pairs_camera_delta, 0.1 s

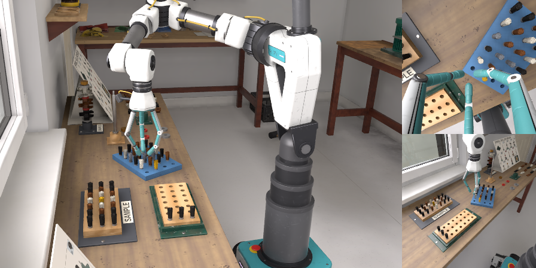R -185 55 1485, -2 93 36, 74 -23 63, 22, tips 0 -17 200, 15 8 200, -15 9 200. Base. Camera 700, 2 -93 -37

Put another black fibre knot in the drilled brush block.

position x=-30 y=-9 z=+51 rotation rx=+0.4 ry=+1.4 rz=+0.5 thumb thumb_x=+0 thumb_y=+0 thumb_z=+0 index index_x=+0 index_y=+0 index_z=+0 middle middle_x=+0 middle_y=+0 middle_z=-1
